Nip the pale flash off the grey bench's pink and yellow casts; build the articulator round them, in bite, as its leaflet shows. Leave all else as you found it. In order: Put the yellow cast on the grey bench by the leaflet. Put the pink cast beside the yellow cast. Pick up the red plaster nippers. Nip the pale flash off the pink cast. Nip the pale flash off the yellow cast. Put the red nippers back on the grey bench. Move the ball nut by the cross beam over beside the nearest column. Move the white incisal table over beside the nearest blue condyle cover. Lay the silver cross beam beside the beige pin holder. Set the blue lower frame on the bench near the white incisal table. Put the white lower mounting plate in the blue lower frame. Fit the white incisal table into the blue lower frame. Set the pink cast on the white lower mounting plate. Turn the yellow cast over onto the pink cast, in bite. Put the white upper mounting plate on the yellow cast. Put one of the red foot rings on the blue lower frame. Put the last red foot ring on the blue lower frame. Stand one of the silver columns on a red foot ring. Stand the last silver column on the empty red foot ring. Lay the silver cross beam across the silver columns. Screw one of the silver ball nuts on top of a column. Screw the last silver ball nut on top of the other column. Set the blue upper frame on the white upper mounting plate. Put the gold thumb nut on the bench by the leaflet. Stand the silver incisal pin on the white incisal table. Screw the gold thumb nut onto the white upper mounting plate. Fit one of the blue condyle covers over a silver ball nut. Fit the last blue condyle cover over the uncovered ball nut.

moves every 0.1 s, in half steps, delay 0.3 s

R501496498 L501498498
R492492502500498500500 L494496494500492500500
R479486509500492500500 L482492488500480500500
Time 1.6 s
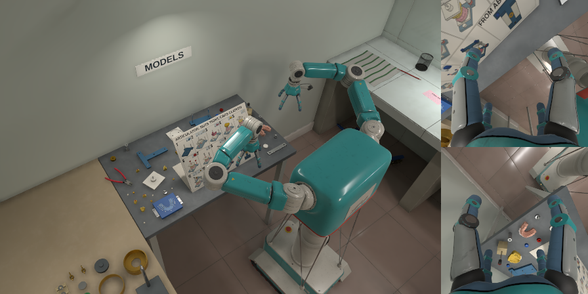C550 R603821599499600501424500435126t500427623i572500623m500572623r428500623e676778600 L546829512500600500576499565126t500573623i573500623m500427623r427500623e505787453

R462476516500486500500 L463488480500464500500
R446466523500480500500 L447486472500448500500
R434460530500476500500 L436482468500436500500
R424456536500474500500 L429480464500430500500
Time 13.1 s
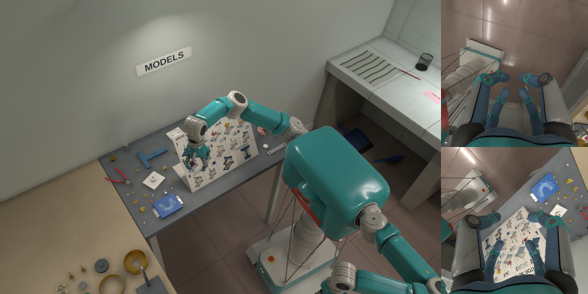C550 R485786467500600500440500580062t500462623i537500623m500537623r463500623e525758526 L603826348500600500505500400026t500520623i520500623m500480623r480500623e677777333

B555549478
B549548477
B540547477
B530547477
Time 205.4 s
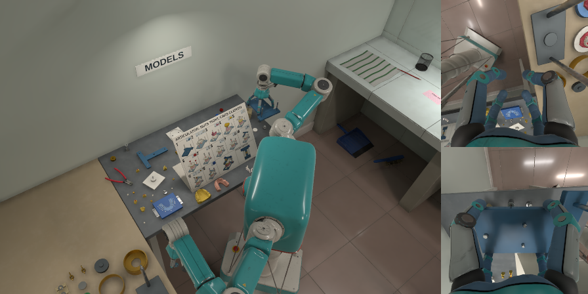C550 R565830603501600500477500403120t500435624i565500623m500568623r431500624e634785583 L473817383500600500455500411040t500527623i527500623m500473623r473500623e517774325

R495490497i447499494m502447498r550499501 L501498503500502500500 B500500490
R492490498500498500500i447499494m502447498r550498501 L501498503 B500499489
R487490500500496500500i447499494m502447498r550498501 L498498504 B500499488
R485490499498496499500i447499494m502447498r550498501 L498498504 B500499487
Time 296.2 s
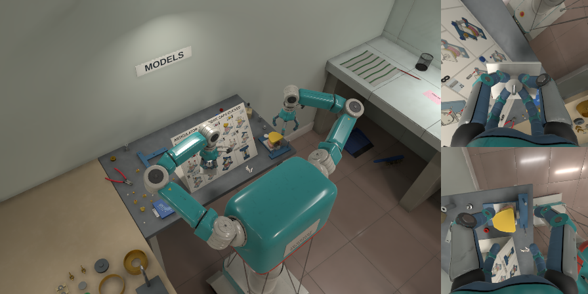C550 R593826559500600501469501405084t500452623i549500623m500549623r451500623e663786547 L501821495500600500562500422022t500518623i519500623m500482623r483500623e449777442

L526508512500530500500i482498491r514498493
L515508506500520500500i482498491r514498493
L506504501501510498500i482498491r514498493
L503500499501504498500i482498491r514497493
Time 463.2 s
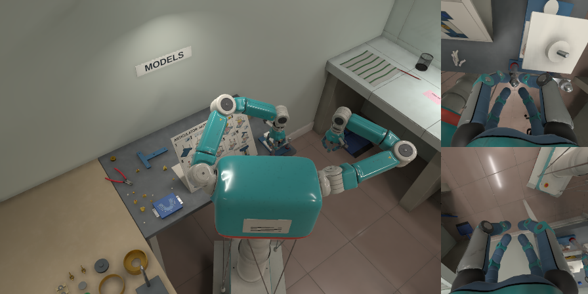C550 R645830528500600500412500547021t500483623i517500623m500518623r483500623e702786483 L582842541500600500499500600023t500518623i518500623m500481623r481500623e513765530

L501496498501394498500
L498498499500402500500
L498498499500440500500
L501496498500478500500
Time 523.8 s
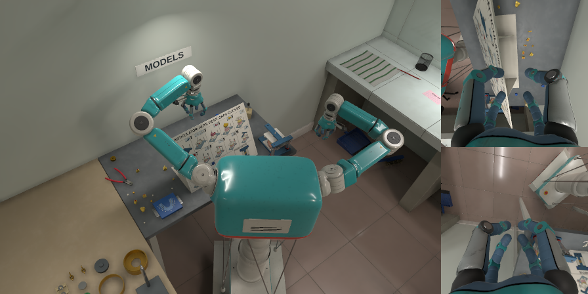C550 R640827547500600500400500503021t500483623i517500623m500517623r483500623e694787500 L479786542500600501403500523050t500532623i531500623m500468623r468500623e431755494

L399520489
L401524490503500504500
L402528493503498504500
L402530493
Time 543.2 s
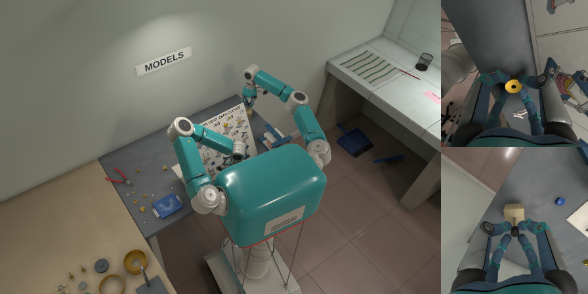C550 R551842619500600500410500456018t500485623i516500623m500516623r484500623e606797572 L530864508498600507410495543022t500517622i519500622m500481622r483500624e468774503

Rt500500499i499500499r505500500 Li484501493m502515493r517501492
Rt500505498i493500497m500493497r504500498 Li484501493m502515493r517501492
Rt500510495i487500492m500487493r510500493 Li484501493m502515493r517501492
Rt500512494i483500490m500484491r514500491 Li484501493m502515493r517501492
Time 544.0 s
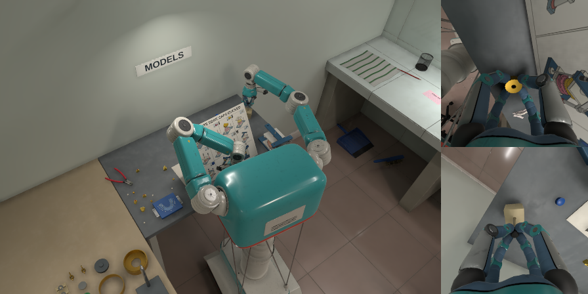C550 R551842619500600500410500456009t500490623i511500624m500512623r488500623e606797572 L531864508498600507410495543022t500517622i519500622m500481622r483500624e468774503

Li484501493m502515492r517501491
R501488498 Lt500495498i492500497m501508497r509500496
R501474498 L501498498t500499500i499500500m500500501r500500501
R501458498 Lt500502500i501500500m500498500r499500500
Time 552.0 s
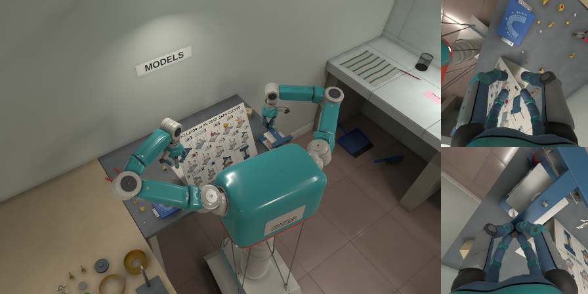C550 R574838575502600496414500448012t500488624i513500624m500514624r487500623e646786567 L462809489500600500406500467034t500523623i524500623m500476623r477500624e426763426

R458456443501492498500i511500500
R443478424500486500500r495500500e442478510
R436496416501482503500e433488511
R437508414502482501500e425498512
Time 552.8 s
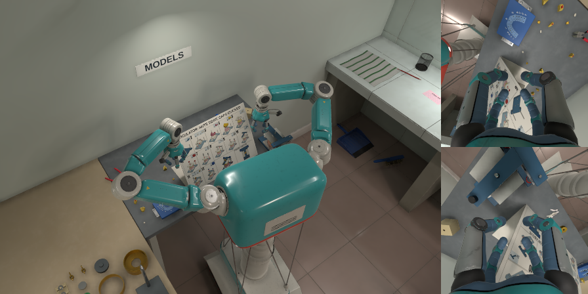C550 R559826554502600498421500438042t500472623i527500624m500527623r473500623e629779570 L462809489500600500406500467034t500523623i524500623m500476623r477500624e426763426

R440532418501482503500e405516490
R442534419501480503500e407516484
R442536421502480501500
R443540424502482501500
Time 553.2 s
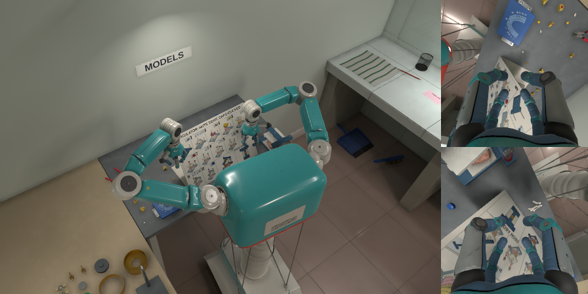C550 R545832536502600498431500428042t500472623i528500624m500527623r473500623e609781570 L462809489500600500406500467034t500523623i524500623m500476623r477500624e426763426

R450538432501484503500
R461536442499486502500
R473530458499490502500
R480524473502494501500
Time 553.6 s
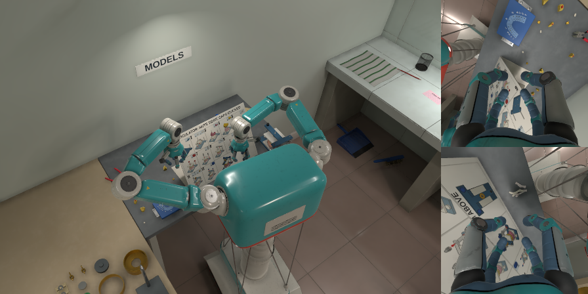C550 R533841519501600500442500418042t500472623i528500624m500527623r473500623e588785565 L462810489500600500406500467034t500523623i524500623m500476623r477500624e426763426

R491516486502496501500
R497508494
hold
R501500498
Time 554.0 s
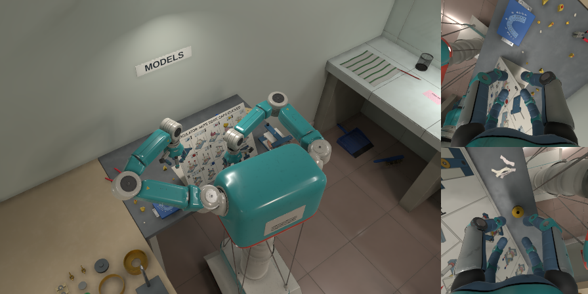C550 R526848509501600500449500414042t500472623i528500624m500527623r473500623e578789560 L462809489500600500406500467034t500523623i524500623m500476623r477500624e426763426

R501498498
R501498498500498500500
hold
hold
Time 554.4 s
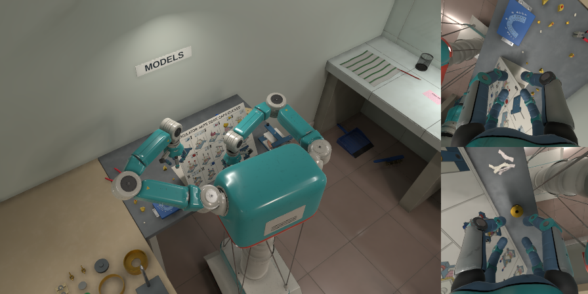C550 R525850508500600500450500414042t500472623i528500624m500527623r473500623e577790560 L462809489500600500406500467034t500523623i524500623m500476623r477500624e426763426

R507508499
R513520498
R517528498
R517532498
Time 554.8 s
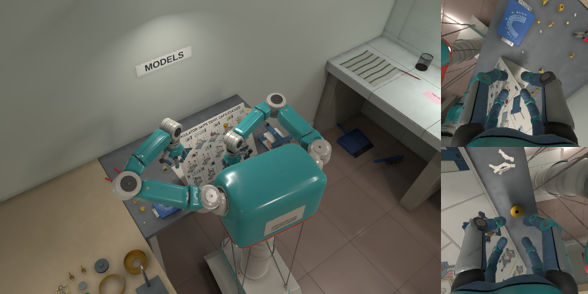C550 R525850508500600500451500413042t500472623i528500624m500527623r473500623e577790559 L462809489500600500406500467034t500523623i524500623m500476623r477500624e426763426

R513536498
R508538498
R503532499500502500500
R501524498
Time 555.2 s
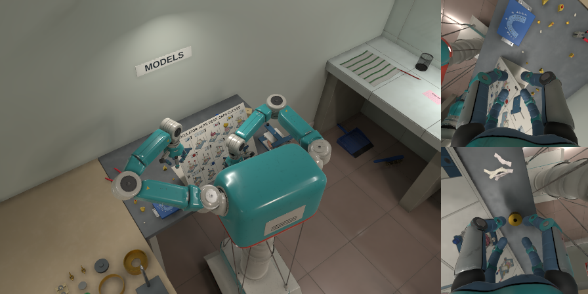C550 R529856508500600500451500413042t500472623i528500624m500527623r473500623e578793561 L462809489500600500406500467034t500523623i524500623m500476623r477500624e426763426

R501516498500500500500
R501510498
hold
R500506500m500501500
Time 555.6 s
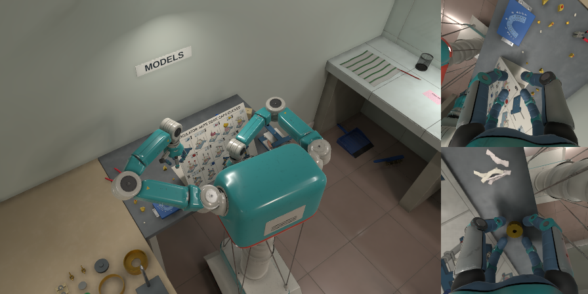C550 R529863508500600500450500414042t500472623i528500624m500527623r473500623e578798561 L462809489500600500406500467034t500523623i524500623m500476623r477500624e426763426

Rr499500500
hold
Rt500505500i496500500m500497501r503500501
Ri495500500m500496501r504500501
Rt500506500
Rt500506500i495500500m500495500r505500500
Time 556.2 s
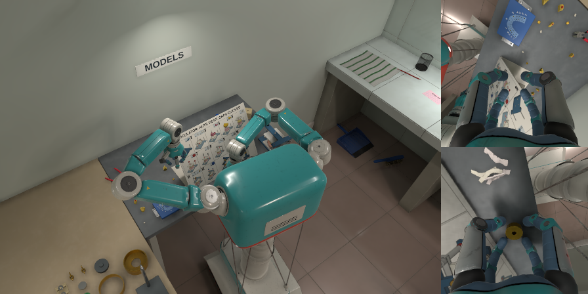C550 R529864508500600500450500413041t500472623i528500623m500527623r473500623e578798561 L462809489500600500406500467034t500523623i524500623m500476623r477500624e426763426

Rt500505500i495500500m500494500r505500500
Rt500506500i495500500r506500500
Rt500506500i495500500m500494500r505500500
Rt500506500i494500500m500494500r506500500
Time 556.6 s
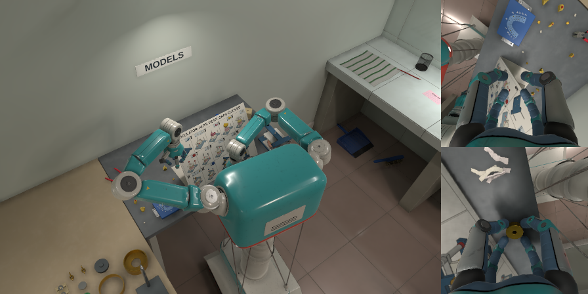C550 R529864508499600500450499413031t500479624i522500623m500524623r476500623e578798561 L462809489500600500406500467034t500523623i524500623m500476623r477500624e426763426

Rt500503500i499500500m500499500r506500500
Rt500504498i495500498m500495498r504500498
Rt500509496i489500495m500489495r510500495
Rt500512493i483500491m500483491r516500491
Rt500513493i482500490m500482491r517500491
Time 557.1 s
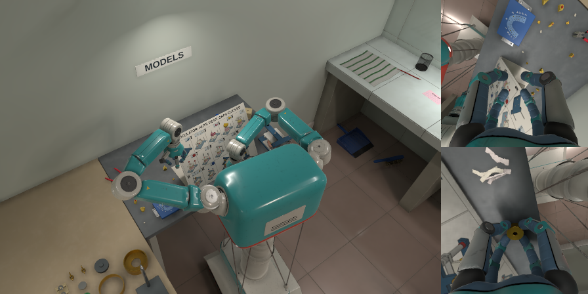C550 R529864508500600500450500413024t500483624i519500624m500521624r481500624e578798561 L462809489500600500406500467034t500523623i524500623m500476623r477500624e426763426

Rt500512494i483500491m500483492r516500492
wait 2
R503490499
R506472501
R520454518
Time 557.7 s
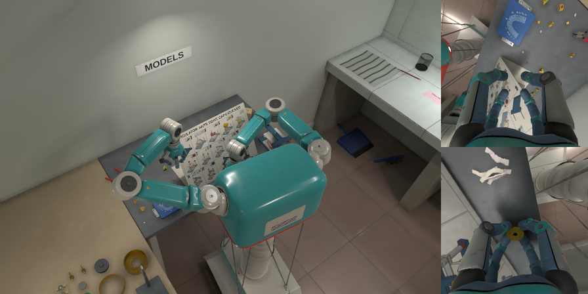C550 R529864508500600500450500413022t500484623i517500623m500519623r482500623e578798561 L462809489500600500406500467034t500523623i524500623m500476623r477500624e426763426

R537448533500498500500e547460523
R548452546500486500500
R552456551500472500500
R554458552500466500500
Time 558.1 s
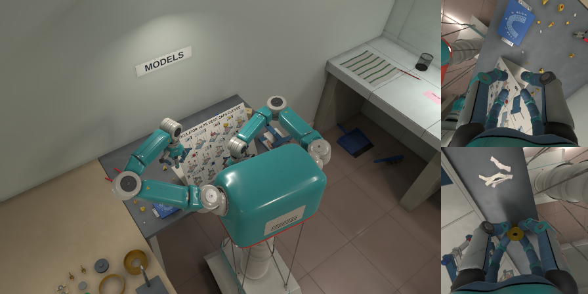C550 R531859510500600500450500413022t500484623i517500623m500519623r482500623e581795562 L462810489500600500406500467034t500523623i524500623m500476623r477500624e426763426

R554460552500466500500
R554464552498466499500
R555466550498466499500
R554466552500466500500
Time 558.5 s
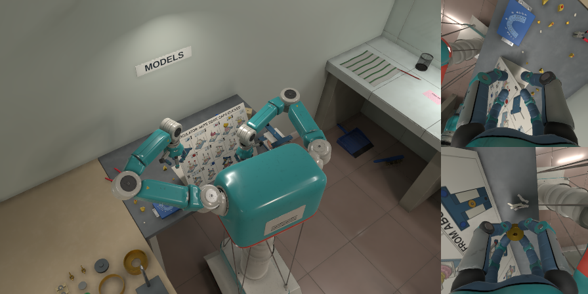C550 R542849521500600500465500406022t500484623i517500623m500519623r482500623e596789569 L462810489500600500406500467034t500523623i524500623m500476623r477500624e426763426

R554466552501466498500
R556468553501464498500
R556468553500464500500
R556468553500466500500
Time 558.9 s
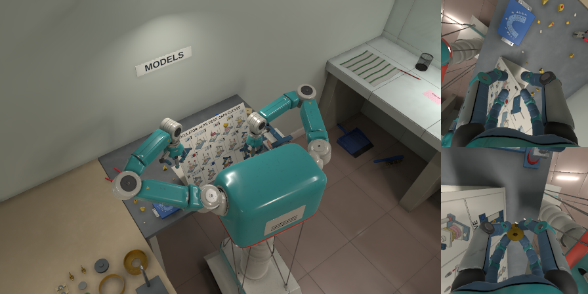C550 R553842532499600499490499400022t500484623i517500623m500519623r482500623e615786572 L462809489500600500406500467034t500523623i524500623m500476623r477500624e426763426

R557470554500466500500
R556472555500464500500
R556476553500466500500
R550480547500470500500
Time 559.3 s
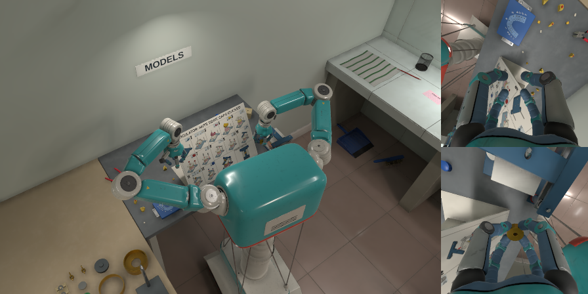C550 R565836544500600500516500401022t500484623i517500623m500519623r482500623e634784570 L462809489500600500406500467034t500523623i524500623m500476623r477500624e426763426

R543486539500474500500
R531492530500480500500e535494482
R523500521500486500500
R512502511501490498500
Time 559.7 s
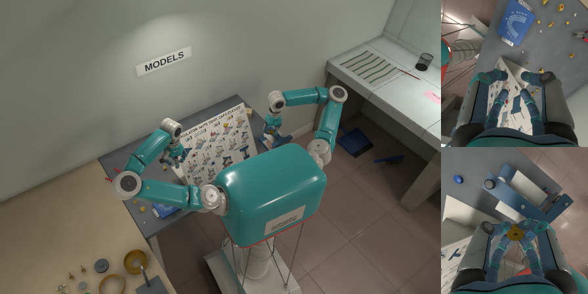C550 R577831556500600500540500408022t500484623i517500623m500519623r482500623e649783565 L462809489500600500406500467034t500523623i524500623m500476623r477500624e426763426

R506504506
R502502501500498500500
hold
hold
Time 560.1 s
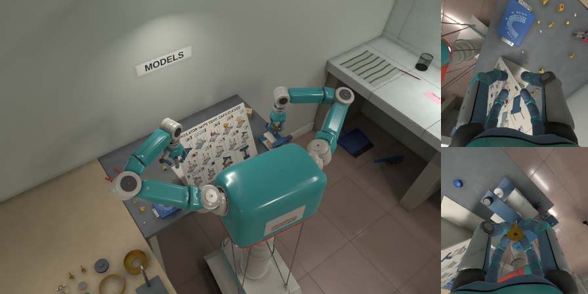C550 R582831561500600500550500414022t500484623i517500623m500519623r482500623e655783563 L462809489500600500406500467034t500523623i524500623m500476623r477500624e426763426

hold
hold
R498504499
R498510499
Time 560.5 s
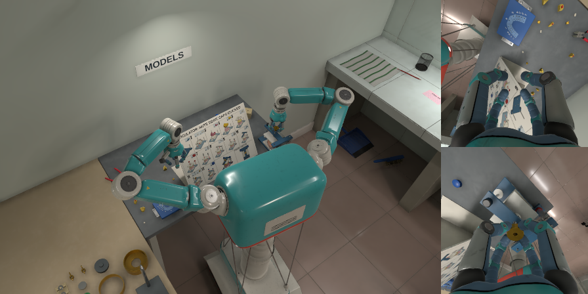C550 R583831562500600500551500414022t500484623i517500623m500519623r482500623e655783563 L462809489500600500406500467034t500523623i524500623m500476623r477500624e426763426

R499516497
R499518497
R501516498
R501512498
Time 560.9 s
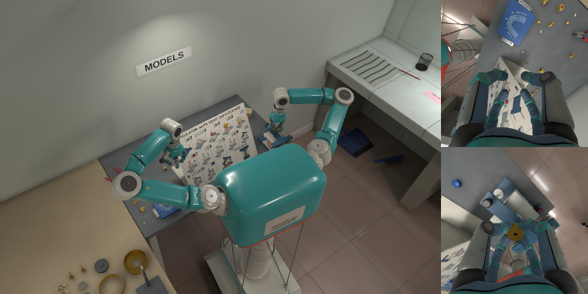C550 R582833562500600500551500414022t500484623i517500623m500519623r482500623e655784563 L462809489500600500406500467034t500523623i524500623m500476623r477500624e426763426

R501508498
R500506500
hold
hold
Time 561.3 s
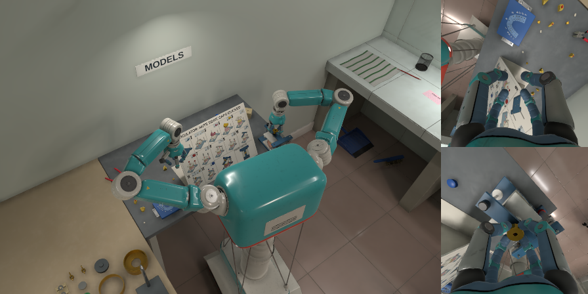C550 R582836562500600500551500414022t500484623i517500623m500519623r482500623e655785563 L462809489500600500406500467034t500523623i524500623m500476623r477500624e426763426

R501504498
R501508498502508501500t500518490i474501485m501474485r525501485
R501508498500544500500t500525483i465501474m501464474r534501474
R501508498500584500500t500525483i464501473m501464473r535501474
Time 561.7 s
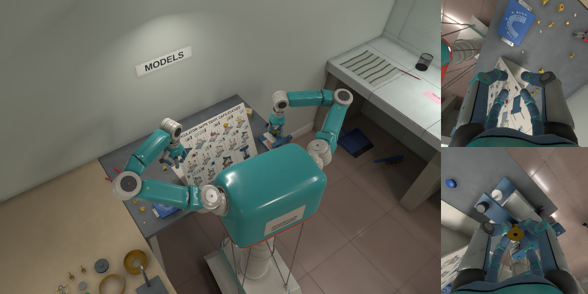C550 R582837562500600500551500414022t500484623i517500623m500519623r482500623e655786563 L462809489500600500406500467034t500523623i524500623m500476623r477500624e426763426

R501508498501604498500i465501473m501463473r534501474
R502506496500608500500i465501473m501464474r534501475e499490497
R500506496500608500500i465501473m501464473r533501475
R500506496500608500500
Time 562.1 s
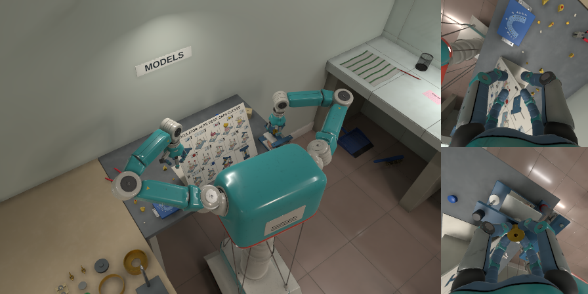C550 R582838562500600500522500402020t500486622i517500622m500519622r483500622e655786563 L462809489500600500406500467034t500523623i524500623m500476623r477500624e426763426

R500506496500608500500
R500506496500610500500i465501473m501464473r534501475
R498506495500610500500i465501473m501464473r534501475
R498506495500608500500i465501473m501464473r534501475e498492499
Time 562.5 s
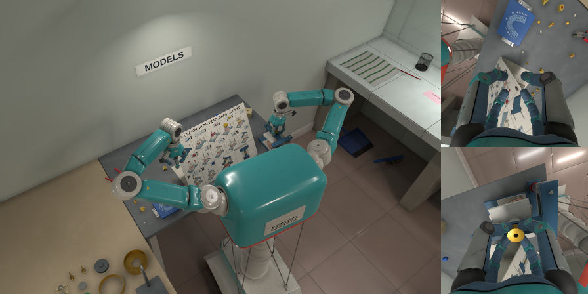C550 R583838562500600501445500416020t500486622i517500622m500519622r483500622e655784563 L462809489500600500406500467034t500523623i524500623m500476623r477500624e426763426

R498508495500608500500i465501473m501464473r534501475
R497508496500608500500i465502473m501464473r534502475
R497508496500610500500i465502474m501464473r534502475
R497508496500610500500i465502474m501463473r534502475
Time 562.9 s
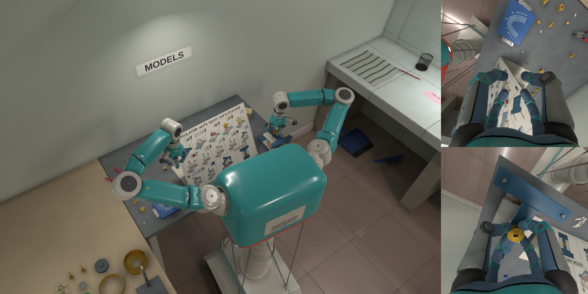C550 R583838561500600501402500482020t500486622i517500622m500519622r483500622e655782562 L462809489500600500406500467034t500523623i524500623m500476623r477500624e426763426

R496508498500608500500i465502474m501463473r534502475e493494501
R496508498500608500500i465502474m501463473r534502475e493494501
R496506500500608500500i465502474m501463473r534502475e495496502
R496508500500608500500t500523485i465502474m501463473r534502475
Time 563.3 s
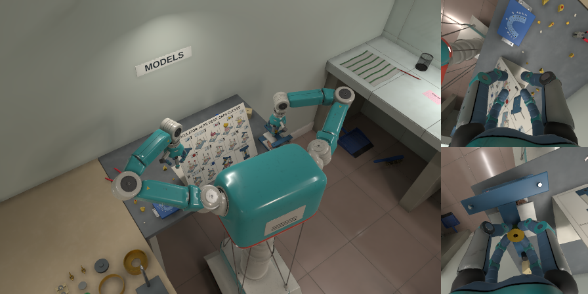C550 R583838561500600501419499558020t500486622i516500622m500519622r483500622e655781562 L462809489500600500406500467034t500523623i524500623m500476623r477500624e426763426

R497508501500608500500i465502474m501463473r534502475
R497508501500610500500i465502474m501463473r534502475
R496506503500610500500i465502474m501463473r534502475
R496506503500608500500i465502474m501463473r534503475e496492500
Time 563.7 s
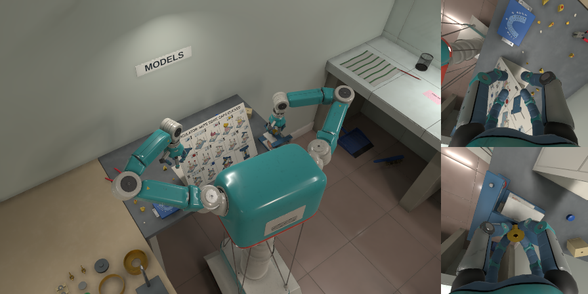C550 R582838561500600501485499599020t500486622i516500622m500519622r483500622e655779562 L462809489500600500406500467034t500523623i524500623m500476623r477500624e426763426

R499508502500608500500i465503474m501463473r534503475
R499508502500602500500i466503474m501463473r534503475
R499506502500566500500i465503474m501463473r534503475
Ri465503474m501463473r534503475
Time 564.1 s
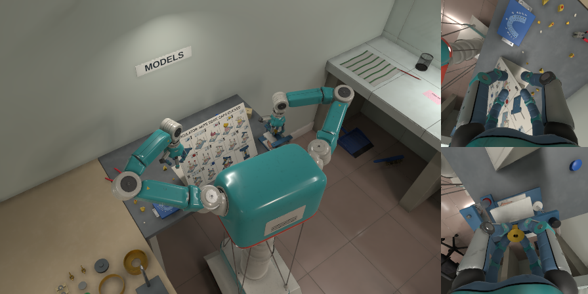C550 R582838561500600500561500579020t500486622i516500622m500520622r483500622e654778562 L462809489500600500406500467034t500523623i524500623m500476623r477500624e426763426

Ri465503474m501463473r534503475
Ri465503473m501463472r534503475
Rt500518490i472502482m501470482r527502483
R500500500t500506497i489501495m500488495r510501495
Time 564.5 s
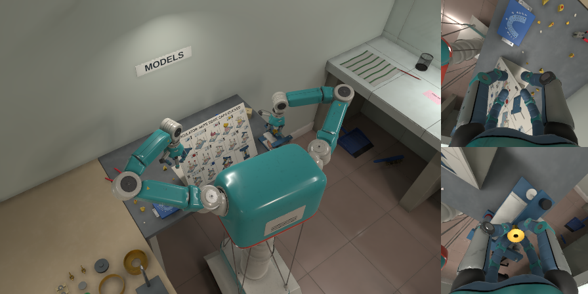C550 R582838561500600501591500542020t500486622i516500622m500520622r483500622e654777562 L462809489500600500406500467034t500523623i524500623m500476623r477500624e426764426

R500496500t500499500i501500500m500501500r499500500
R500496500t500498500i502500500m500502500r498500500
R500496500t500497500i503500500m500502500r498500500
R503492499500490500500m500502500r498500500
R505486498499474502500
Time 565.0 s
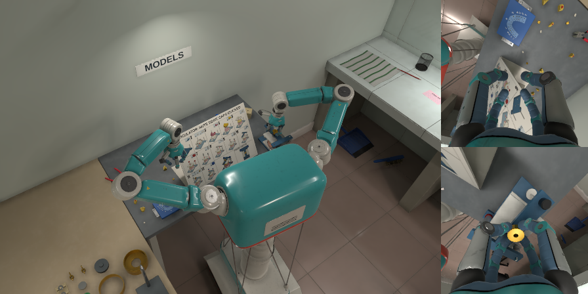C550 R582838561500600500591500542023t500485622i517500623m500521623r482500622e654777562 L462809489500600500406500467034t500523623i524500623m500476623r477500624e426764426

R505480498499446502500m500500499
R503478499500428500500m500498500r501500500
R500484500500448500500t500498500
Rt500497500i501500500m500499500r499500500
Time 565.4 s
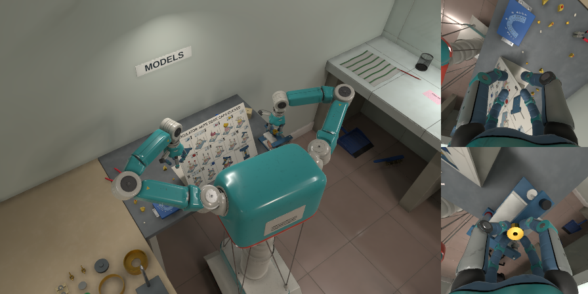C550 R582836561500600500587500550028t500482623i520500623m500524623r479500623e655777561 L462809489500600500406500467034t500523623i524500623m500476623r477500624e426764426

R501498498t500496500i502500500
hold
Rt500498501
hold
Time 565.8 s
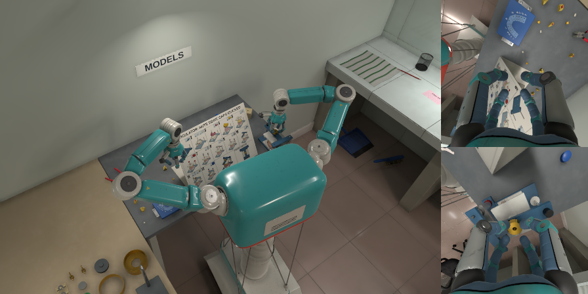C550 R582834561500600500564500577028t500480622i520500623m500522623r479500623e655777561 L462809489500600500406500467034t500523623i524500623m500476623r477500624e426764426

R501498498500476500500t500504501i496500501m500496501r504500501e498494499
R501496498500432500500t500505500
R501496498500402500500t500506499i496500500m500496500r504500500
R501498498498394499500t500505500i494500500m500494500r506500500
